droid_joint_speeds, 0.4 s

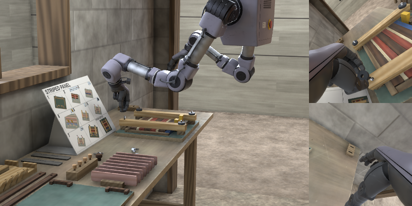R joints 6 20 122 17 -90 10, 480 -340 237, 0 0 -100, 100 0 0, 96, tips 15 -12 123, 26 105 124, 5 106 125, -16 106 122, -40 102 103. L joints 26 -1 81 36 -98 -72, 536 157 121, -1 0 -100, -17 99 0, 23, tips 15 -26 124, 22 -64 125, 5 -64 125, -12 -43 56, -28 -40 51. Torso joints 582. Base. Camera -613 2029 597, 46 -87 -20, -88 -47 1

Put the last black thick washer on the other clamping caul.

[0.00, 0.00, 0.00, 0.00, 0.00, 0.00, 0.00, 0.000, 0.000, 0.000, 0.000, 0.000, 0.000, 0.000, 0.000, 0.000, 0.000, 0.000, 0.000, 0.000, 0.000, 0.000, 0.01, 0.00, -0.02, 0.00, 0.01, -0.01, 0.92, 0.000, 0.017, 0.006, 0.002, -0.008, 0.002, 0.000, -0.006, 0.005, 0.000, 0.000, 0.000, -0.001, -0.002, 0.000, 0.000, 0.000, 0.000, 0.000]
